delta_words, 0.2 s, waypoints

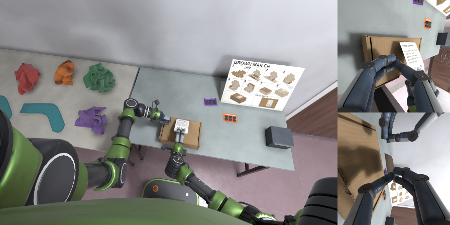R 66 858 328, 19 17 97, 3 -98 17, 0, tips 0 -6 145, 12 7 146, -12 6 146. L -5 868 397, 59 80 3, 78 -57 -24, 0, tips 0 5 145, 12 -4 147, -12 -5 147. Base. Camera 1784, 0 89 46, 100 0 0

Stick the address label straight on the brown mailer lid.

R left 1 down 17 near 1 tipnear 5 tipleft 1 open 1t500511495i500490495m500491496 L right 0 tipaway 0 open 1t500498499i500502499m500502499 B500500500
